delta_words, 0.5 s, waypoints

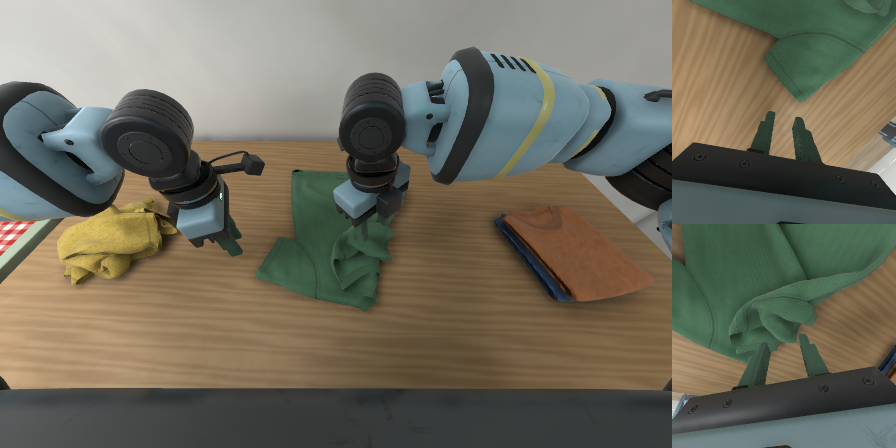R 68 330 253, 14 99 3, 78 -13 61, 41. L -184 338 225, 6 100 0, 31 -2 -95, 26. Base. Head 0 52. Camera 1228, 0 79 62, 100 0 0

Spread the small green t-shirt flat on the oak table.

R right 44 near 14 tipnear 4 ccw 32 tipleft 7 L right 35 down 15 near 2 ccw 2 tipleft 3 open 3 E501500
